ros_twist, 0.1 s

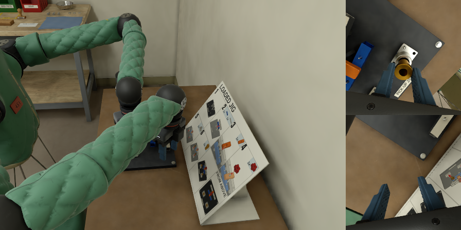R 671 -349 133, 0 1 -100, 76 65 1, 50. L 563 -215 92, 0 0 -100, -96 -26 0, 29. Camera 519 -959 764, 20 77 -61, 97 -22 4

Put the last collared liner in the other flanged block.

right_twist: {linear: {x: 0.000, y: 0.000, z: 0.000}, angular: {x: 0.00, y: 0.00, z: 0.00}}
right_gripper: {position: 0.050}
left_twist: {linear: {x: -0.004, y: 0.008, z: -0.019}, angular: {x: 0.00, y: 0.00, z: 0.00}}
left_gripper: {position: 0.000}
